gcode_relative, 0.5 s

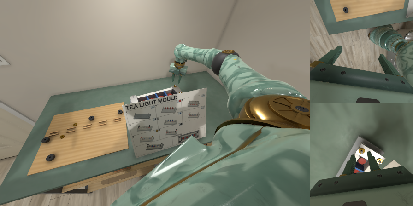R 510 -555 997, 0 1 -100, -88 -48 -1, 35. L 345 290 1196, 0 0 -100, -70 -72 0, 110. Base. Head -37 49. Camera 101 -47 1465, 53 -40 -75, -60 -80 0

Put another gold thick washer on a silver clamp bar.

T1 G91 G1 X-0.2 Y-0.4 Z-0.1
T2 G91 G1 X-0.2 Y-0.5 Z0.2
M100 (base) 12.5 29.8 0.0
